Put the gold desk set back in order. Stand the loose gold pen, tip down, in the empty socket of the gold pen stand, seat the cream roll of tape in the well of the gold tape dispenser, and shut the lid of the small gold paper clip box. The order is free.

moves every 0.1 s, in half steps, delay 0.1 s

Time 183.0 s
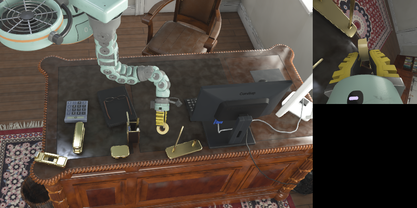C553 R531841474497569428472430434016e495813527

R424480414505508528500e506490467
R416480422509508527500e506490466
R410480430511508526500e506490466
R405480436513508526500e503488462
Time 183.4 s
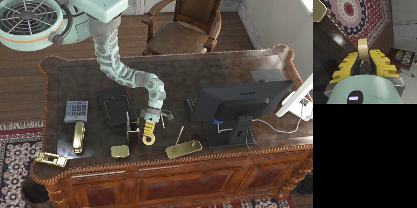C553 R514836457479571432482429432016e496811519

R401480443515508525500e502486460
R396482448517508525500e502486458
R394486457519508524500e499488455
R391486462519508524500e493490450
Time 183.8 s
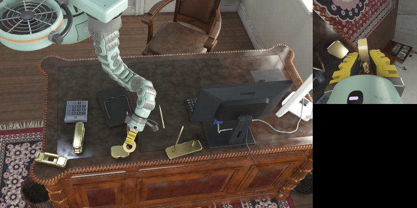C553 R493833445463573442490435425016e497808511

R389486469520510524500e489490449
R388488473522510521500e486488446
R387490477524510521500e477490444
R386490482524508521500e467494442
